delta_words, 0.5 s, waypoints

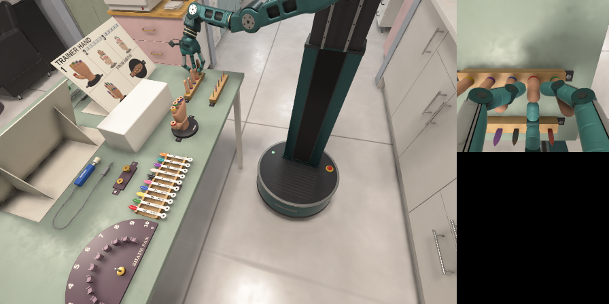R -212 617 1008, 0 100 0, 72 0 69, 24, tips 0 -20 153, 18 10 152, -17 10 152. Base. Camera 1556, -6 79 61, 100 7 0

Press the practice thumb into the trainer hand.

R down 4 tipaway 0 close 8t500505500i496498500m503498501
